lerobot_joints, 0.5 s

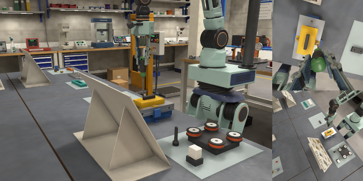R joints 2 9 -13 115 2 56 -45, 417 -97 280, 0 0 -100, 48 -88 0, 31. Torso joints 443. Base. Camera 1078 878 442, -52 -81 -26, -84 54 0
{"j1.pos": 2.1, "j2.pos": 8.9, "j3.pos": -12.9, "j4.pos": 114.9, "j5.pos": 2.2, "j6.pos": 56.5, "j7.pos": -44.8, "grip.pos": 22, "t1.pos": 442.8, "forward.pos": 0.0, "left.pos": 0.0, "turn_left.pos": 0.0}

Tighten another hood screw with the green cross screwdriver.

{"j1.pos": 0.5, "j2.pos": 9.8, "j3.pos": -15.3, "j4.pos": 115.2, "j5.pos": 3.5, "j6.pos": 55.8, "j7.pos": -22.7, "grip.pos": 0, "t1.pos": 442.9, "forward.pos": 0.0, "left.pos": 0.0, "turn_left.pos": 0.0}
